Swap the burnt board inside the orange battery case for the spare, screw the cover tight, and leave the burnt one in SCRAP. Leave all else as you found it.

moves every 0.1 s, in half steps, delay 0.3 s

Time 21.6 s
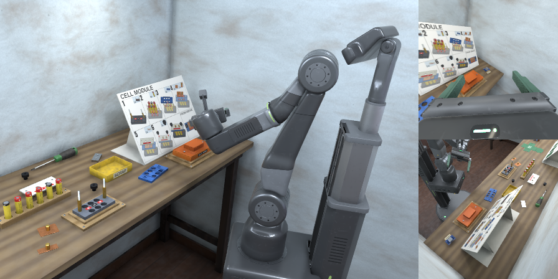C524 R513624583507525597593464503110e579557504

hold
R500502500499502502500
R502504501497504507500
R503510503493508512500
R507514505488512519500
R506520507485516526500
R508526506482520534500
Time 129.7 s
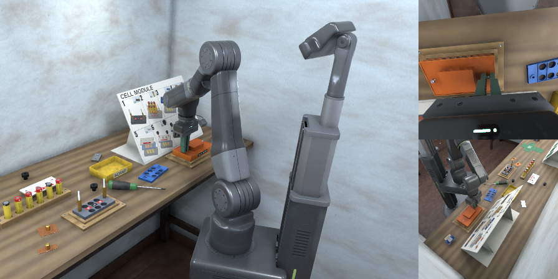C524 R490679616500600500444500417008e515563547

R501456498
R502458496
R499466497
R499482497
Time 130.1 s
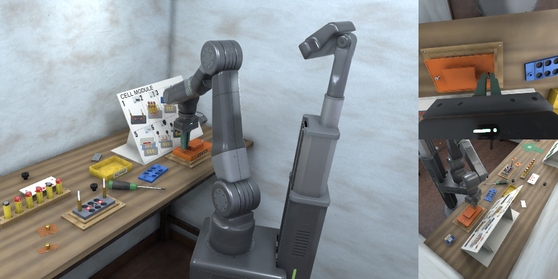C524 R490674616500600500444500417008e516562546

R501494498
hold
hold
R488496493
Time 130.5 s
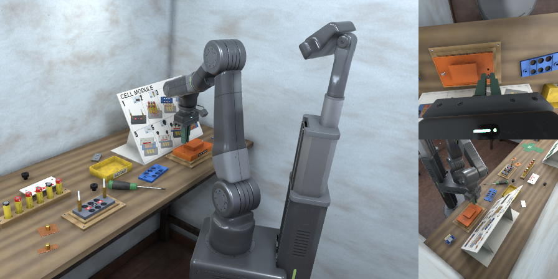C524 R490669616500600500444500417008e518561542

R474494485
R455488473
R438484462
R419482450
R406480444
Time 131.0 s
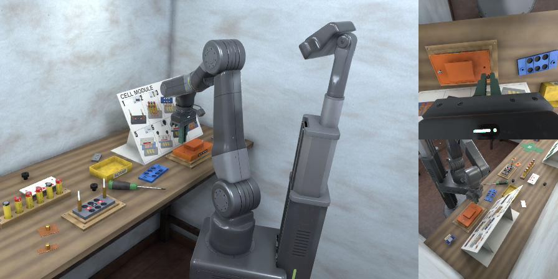C524 R488668615500600500444500417008e518561541

R402478443
R402478443
R402478443
R402478443
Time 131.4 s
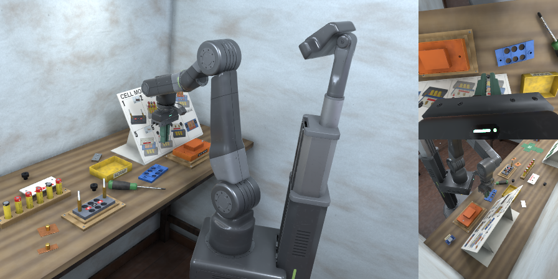C524 R468664603500600500444501417008e514560537

R402480445
R403482452
R407492473
R412504498
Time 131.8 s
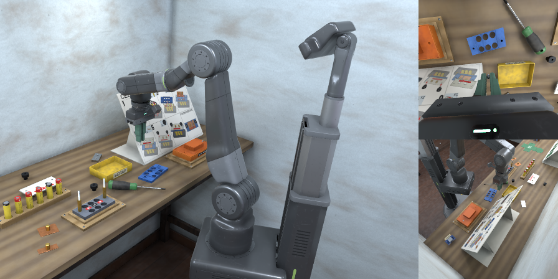C524 R448659593500600500444501417008e507561533

R415520528
R419530551
R423536566
R426538569
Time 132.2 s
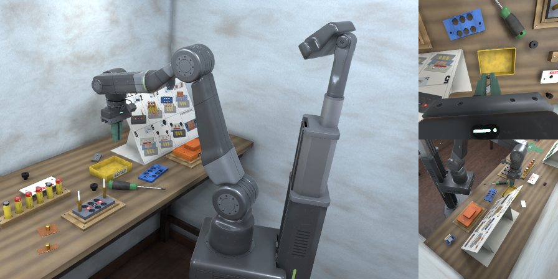C524 R427658587500600500444500417008e496566534

R435534564
R446528553
R463520537
R478512521
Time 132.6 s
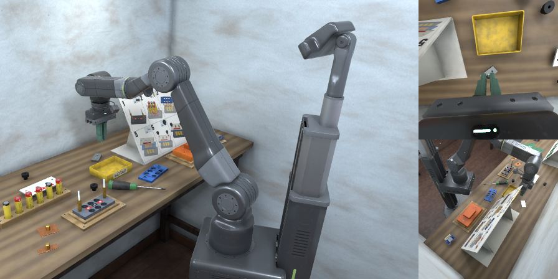C524 R407667602500600500444500417008e478578545

R490502509
hold
hold
hold
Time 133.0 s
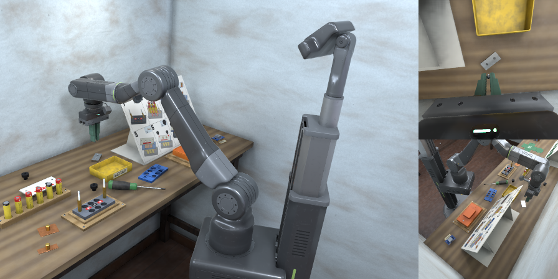C524 R400671610500600500444500417008e469588552

hold
hold
R503498499
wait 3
R508508497
R513522495
R513536495
R510546496
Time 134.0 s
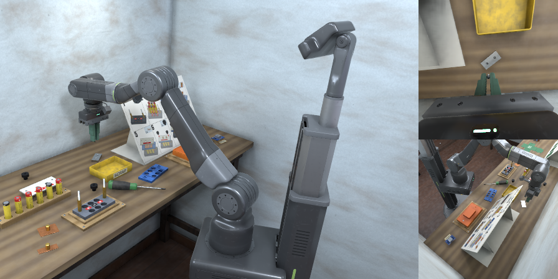C524 R400671610500600500444500417008e469589552

R508546497
R505538498
R503526497
R502516496
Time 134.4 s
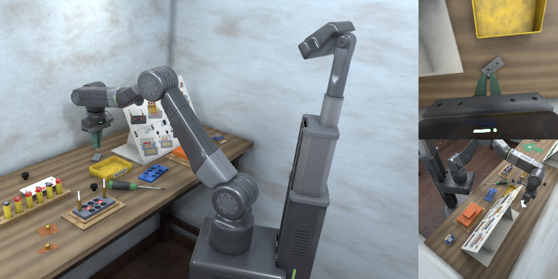C524 R402680609500600500444500417008e469589552

R501508498
R501504498
hold
hold
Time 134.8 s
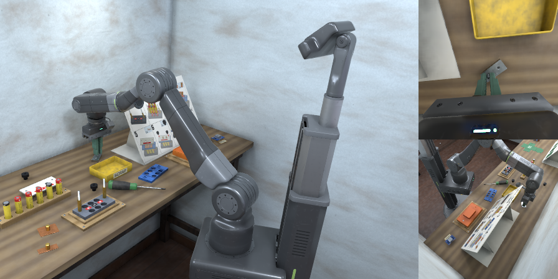C524 R402685609500600500444500417008e467590553

hold
R501498498500500500512
hold
hold
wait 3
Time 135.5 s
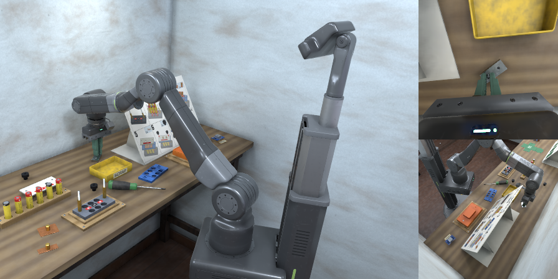C524 R402686609500600500444500417008e467591553

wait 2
R504488495
R507476492
R514458486
R521446480
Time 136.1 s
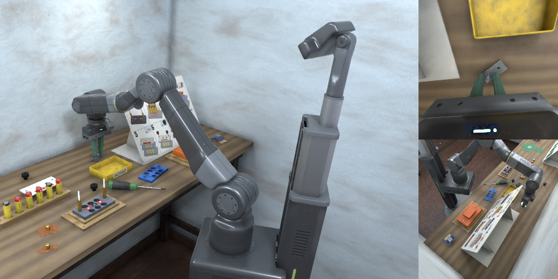C524 R402686609500600500444500417020e467591553

R532442470
R545446460
R561458447
R573472437
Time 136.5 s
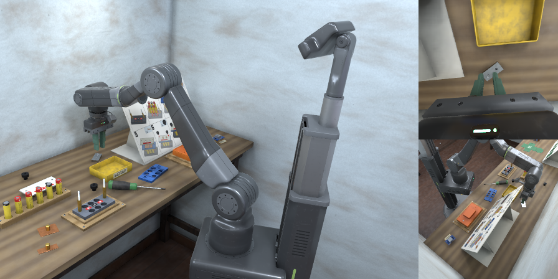C524 R406677606500600500444500417020e471586550

R582486432
R589494435
R595498459
R597498490
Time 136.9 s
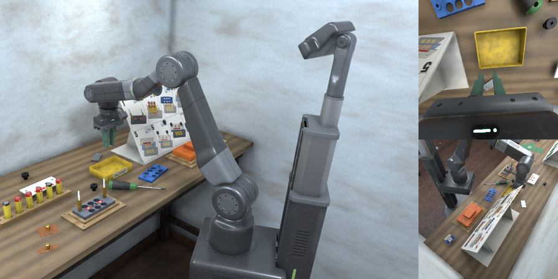C524 R420669593500600500444500417020e484573541

R596498524
R595496548
R595496565
R593498575501500498500
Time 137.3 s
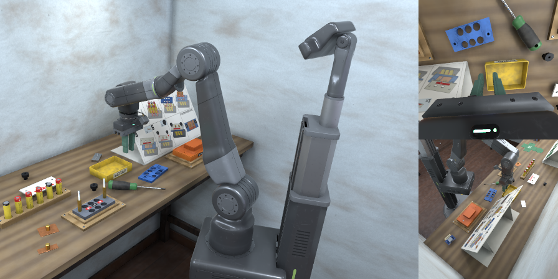C524 R441669587500600500444500417020e499564534

R591498578
R590498580
R588496580
R588496580
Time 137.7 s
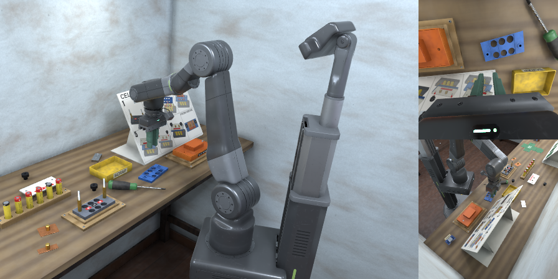C524 R461668602500600500444500417020e508562537

R588496581
R588498580
R589498578
R586498574
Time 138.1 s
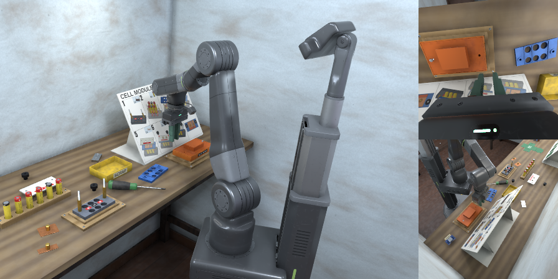C524 R481668620500600500444500417020e513563545

R576502563
R563504547
R542502530
R526502515
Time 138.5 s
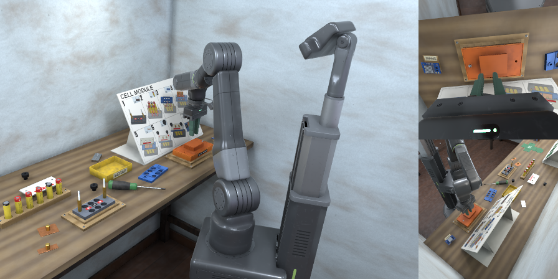C524 R501668637500600500444500417020e517566555

hold
hold
R500498500
hold
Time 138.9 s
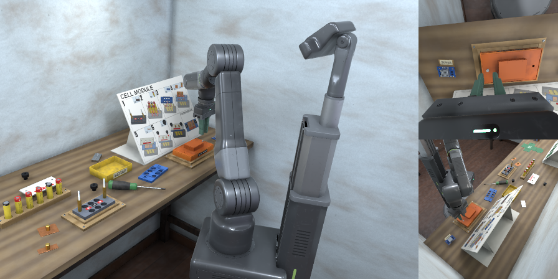C524 R509669643500600500444500417020e520568561

R501500498
R499508497
R498518499
R500530500
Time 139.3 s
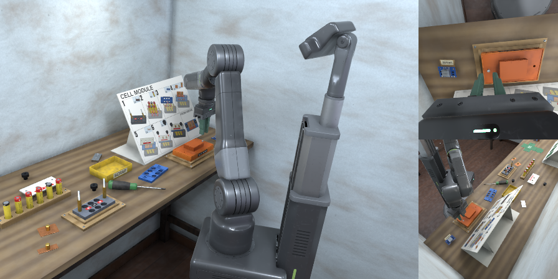C524 R509669643500600500444500417020e520568561

R501536498
R501532498
R501522498
R501514498
